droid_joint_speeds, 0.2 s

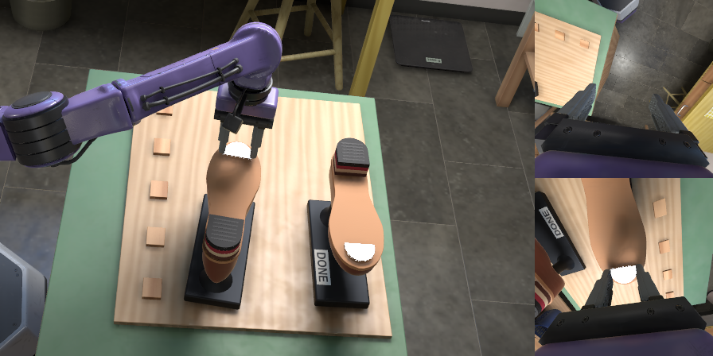R joints 127 31 58 62 82 118 88, 599 -266 177, 0 0 -100, -97 25 0, 42. L joints 144 1 22 32 45 -149 72, 556 188 354, 0 0 -100, 0 100 0, 94. Torso joints 653. Base. Camera 324 -1273 1250, 21 64 -74, 98 -16 14

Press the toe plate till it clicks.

[-0.02, -0.05, 0.02, -0.03, 0.01, 0.00, 0.03, 0.98, 0.00, 0.00, 0.00, 0.00, 0.00, 0.00, 0.00, 0.00, 0.000, 0.000, 0.000, 0.00]
